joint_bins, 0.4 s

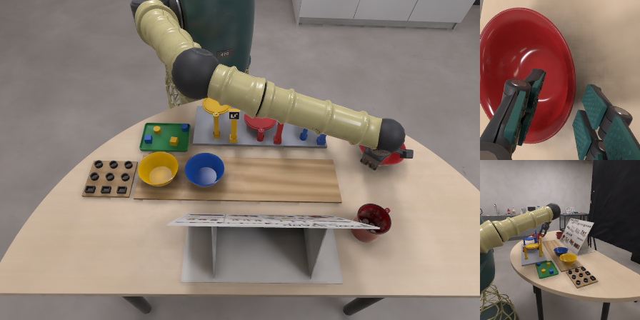R joints 105 1 68 68 -39 -63 23, 777 297 62, -24 43 -87, 42 -76 -49, 42. Torso joints 418. Camera 1148 -331 827, -53 24 -81, 36 93 4

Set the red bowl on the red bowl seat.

126 128 126 128 128 130 127 96 128
